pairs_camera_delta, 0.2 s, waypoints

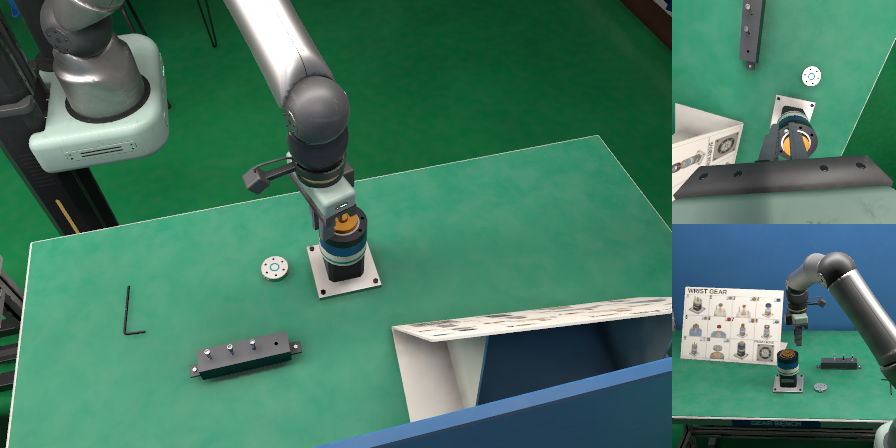R -19 4 825, 2 61 79, -50 -68 53, 13. Camera 827, -2 -61 -79

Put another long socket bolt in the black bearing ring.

position x=-17 y=+21 z=-5 rotation rx=-0.2 ry=-7.1 rz=-9.3 grip=+4
